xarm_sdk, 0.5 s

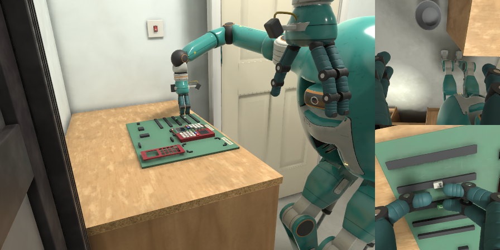R 448 -432 35, 1 6 -100, 9 99 6, 13, tips 0 -16 129, 12 15 131, -12 14 131. L 413 217 243, 0 0 -100, 0 -100 0, 126, tips 0 75 145, 12 -74 147, -12 -74 147. Base. Camera 735 570 354, -27 -90 -33, -95 31 -5
right.set_servo_cartesian([447.9, -432.1, 35.4, 176.5, 0.1, 174.6])
right.set_gripper_position(88)
right.move_thumb(0.0, -15.8, 129.5)
right.move_index(11.5, 14.7, 130.7)
right.move_middle(-11.5, 14.0, 130.6)
left.set_servo_cartesian([413.4, 216.9, 242.8, 179.9, 0.0, 0.0])
left.set_gripper_position(850)
left.move_thumb(0.0, 75.1, 145.4)
left.move_index(11.5, -74.1, 146.5)
left.move_middle(-11.5, -74.1, 146.5)
base.move(0.0, 0.0, 0.0)

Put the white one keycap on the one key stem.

right.set_servo_cartesian([447.5, -429.9, 17.6, 176.5, 0.1, 175.1])
right.set_gripper_position(90)
right.move_thumb(0.0, -15.8, 129.4)
right.move_index(11.5, 14.7, 131.1)
right.move_middle(-11.5, 14.2, 130.7)
left.set_servo_cartesian([413.6, 216.9, 242.5, 179.9, 0.0, 0.0])
